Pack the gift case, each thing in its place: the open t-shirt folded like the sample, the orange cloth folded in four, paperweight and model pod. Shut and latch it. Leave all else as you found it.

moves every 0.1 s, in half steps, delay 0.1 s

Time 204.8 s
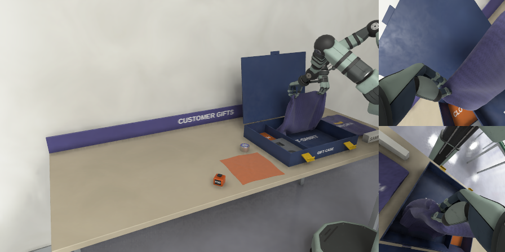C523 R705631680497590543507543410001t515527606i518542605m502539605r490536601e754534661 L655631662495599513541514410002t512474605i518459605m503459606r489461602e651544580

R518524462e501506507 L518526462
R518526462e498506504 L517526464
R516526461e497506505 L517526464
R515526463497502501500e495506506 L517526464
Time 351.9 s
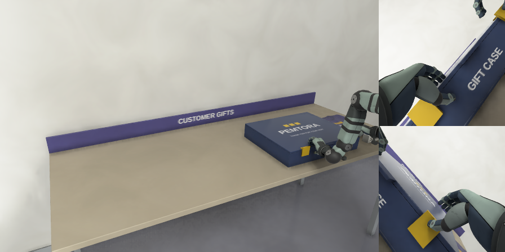C523 R723672620454571553454430554042t513511605i518566605m503566605r490566602e737594567 L666682594495570571505571430040t513487605i518435605m503434605r490434602e686598545

R497500505t499503499
Rt499504499
R496500503 L502508496i500501500
Rt498506500 Li499500500
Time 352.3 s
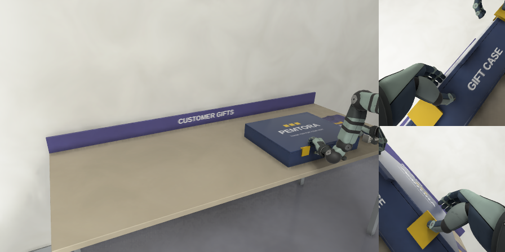C523 R723672620454571553454430554044t514510604i518566605m503566605r490566602e736594567 L666682594495570571505571430040t513487605i518435605m503434605r490434602e686598545

Li499500500
Rt498507500 Li500500499
Rt498508500 Li501500500
Le497498501
Rt498508500 Le493490501
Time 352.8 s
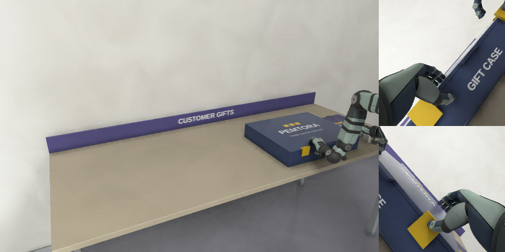C523 R723672620454571553454430555043t513510604i518566605m503566605r490566602e736594567 L666682594495570571505571430041t513487605i518434605m503434605r490434602e686598545

Rt498509500
L500508496i500501500m501510498e496496500
Rt499509499 Le491500500
Rt499509499 L502508496
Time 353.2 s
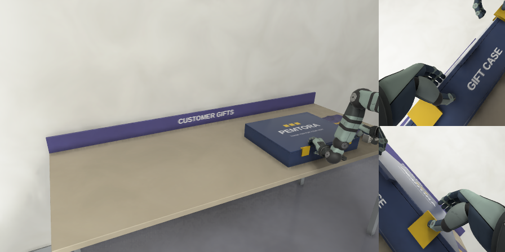C523 R723672620454571553454430555042t513511605i518566605m503566605r490566602e736594567 L666682594494570571505571430041t513487605i518434605m503433605r490434602e684596545

Rt499509499 Le490506497
Rt499510499
Le487512495
Le481514497
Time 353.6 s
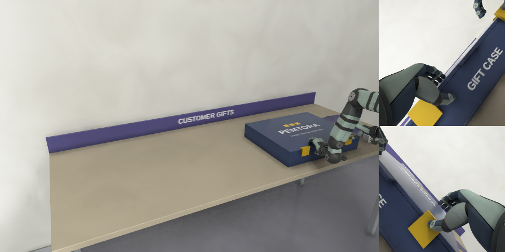C523 R723672620454572553454430555042t513511605i518566605m503566605r490566602e736594567 L666682594494570571505572430041t513487605i518434605m503434605r490434602e682596545

Rt498511499 L504508497496502498500m500511498e479518496
Li499502500e479520493
Le472522492
Lm501511497e469522490
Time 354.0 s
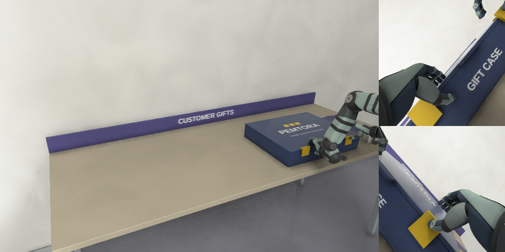C523 R723672620454572553454430555042t512512605i518566605m503566605r490566602e736594567 L666682594494570571506571430041t513487605i517434605m503434605r490434602e678599544

Rt499512499 Le466524487
Le461524484
Le455522483
R497498505503500499500t499512498 L505510496i501501500e446524478
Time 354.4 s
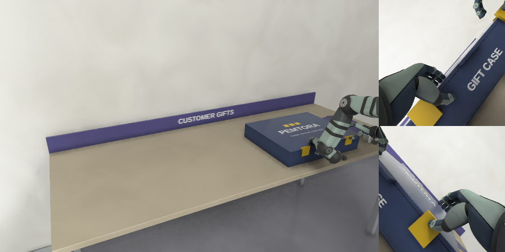C523 R723672620454572553454430555042t512512605i518566605m503566605r490566602e736594567 L666682594494570571506571430040t513487605i517435605m503434605r490434602e672602542

Lm501511498e439522475
Le435522468
Rt499510499i500501500m500502500r500502500 L505506496t500501499i500499500m501509498r500498500e438518468
R504494497t499506499i500505500m500505500r500505500 L505496494498504499500t500505500i500495500m501505499r500495500e459508479
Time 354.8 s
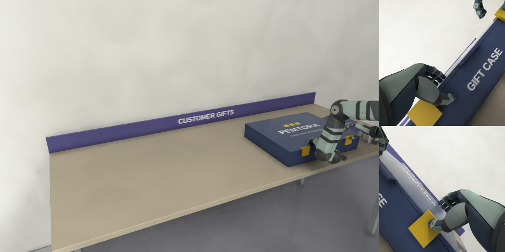C523 R723672620455572553454431555041t512512604i518566605m503566605r490566602e736594566 L666682594494570571506571430041t513487605i518434605m503434605r490434602e661606537

R511488488t499501500i500508500m500508500r500509500 L508486489t500508500i500491500m501500500r500492500e478496491
R517480475t499495501i500510500m500510500r500511500 L509470482497500501500t500511500i500488500m500495500r500490500e453488478
R522474462498500499500t500487501i500511500m500511500r500511500 L511452479497500501500t500512500i500489500m500485501r500489500e429480463
R521468455493502496500t501482500i500510500m500512500r500510500 L509444473494500499500t500512500i500490500m499482501r500488500e432460467
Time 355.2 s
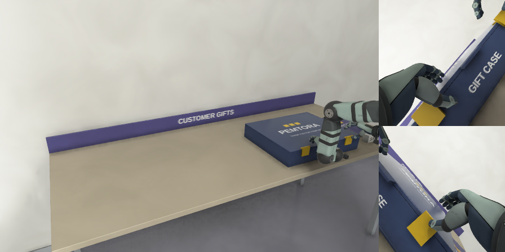C523 R725669617455572553454430555051t511511605i518575606m503575605r490576603e739591570 L667679592494572569506569428055t512496605i518424606m504433605r490424602e653606533

R519468456490502493500t501482499i500508500m500512500r500509500 L511446470488500498500t500511499i500493500m499482500r500490500e449446476
R518470462488502489500t501486498i500506500m500509500r500509500 L510452467483498498500t500508498i500494499m499487499r500491500e457442478
R516472465486502488500i500505499e476460476 L510456467483498498500i500495499e459442474
R515470467488502489500e470462471 L509460462483498498500m500497500e461448471
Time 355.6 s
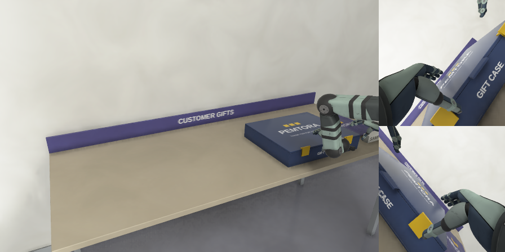C523 R729663608461578548450438560081t512491604i518586605m503588606r490588603e741581571 L669668586494578562507562422081t512509604i518414605m503412605r490411602e641597527

R514468469487502491500e467468465 L509460457483498498500e467444472
R514468469487502491500e462480464 L509462453483498498500
R514470473488502489500e470504471 L509466453483498498500
R511478479491502491500e485514485 L509476457485498499500
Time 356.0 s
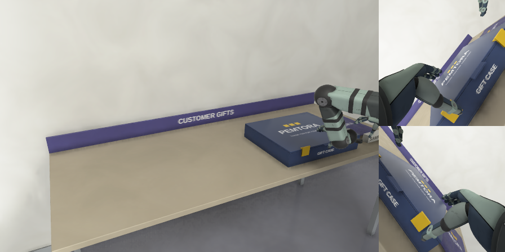C523 R732657602467585541447448566081t513490603i518589604m503589606r490590603e736573565 L670660577495585552509552415081t512510603i518411604m503411605r490410602e634586522

R507486486e493508496 L507482465489500499500
Re496502498 L505490478493500501500
Re497502501
R502498496500500500500
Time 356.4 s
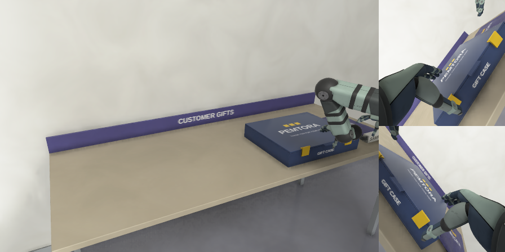C523 R733654600470587539446451568081t513490603i518589604m503589606r490590603e734574563 L671657571495589546510546412081t512510603i518411604m503411605r490410602e632578518

R503500495
hold
hold
hold
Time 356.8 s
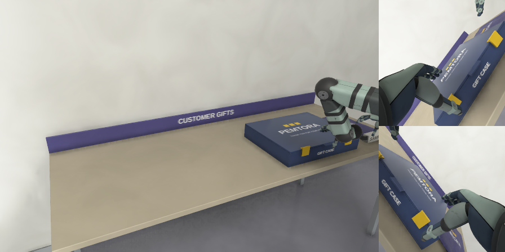C523 R732654600470587539446451568081t513490603i518589604m503589606r490590603e734574563 L671657571495589546510546412081t512510603i518411604m503411605r490410602e632577519

hold
L504500497
R507500495 L505500496
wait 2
L504500497
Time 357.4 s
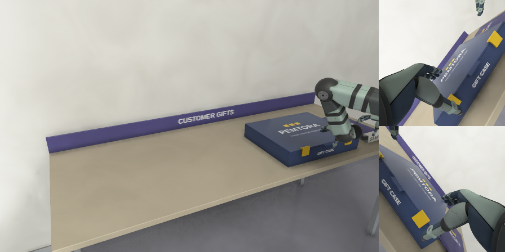C523 R733654600471587539446451569081t513490603i518589604m503589606r490590603e735574564 L671657571495589545510546412081t512510603i518411604m503411605r490410602e632578519

hold
hold
hold
hold
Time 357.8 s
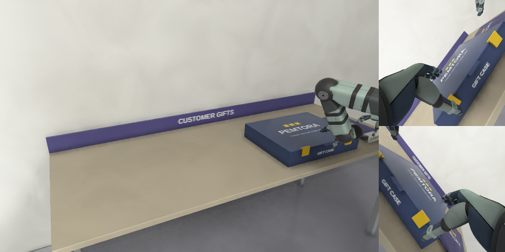C523 R733654600470587539446451568081t513490603i518589604m503589606r490590603e735574564 L671657571495589546510546412081t512510603i518411604m503411605r490410602e632578519

hold
hold
hold
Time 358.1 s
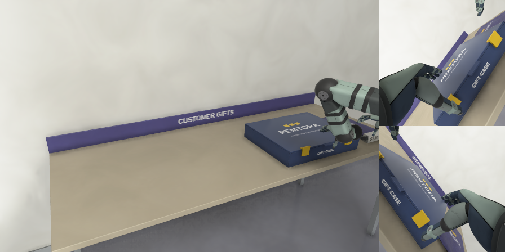C523 R733654600470587539446451568081t513490603i518589604m503589606r490590603e735574564 L672657571495589546510546412081t512510603i518411604m503411605r490410602e632578519

hold
hold
hold
hold
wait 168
done
